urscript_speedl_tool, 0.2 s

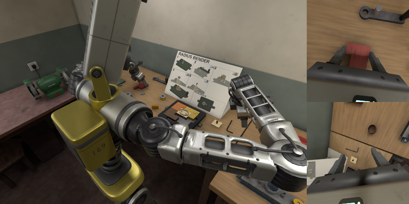R 353 518 529, 35 91 21, -20 29 -94, 78. L -124 674 1097, 31 91 29, 68 0 -73, 70. Base. Camera 702, -4 62 78, 100 6 0

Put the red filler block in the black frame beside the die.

speedl(in_tool([0.000, 0.000, 0.000, 0.00, 0.00, 0.00]), a=5) # right
rq_move(74) # right
speedl(in_tool([0.059, 0.000, -0.127, -0.02, 0.00, 0.04]), a=5) # left
rq_move(123) # left
set_base([0.000, 0.000, 0.00])
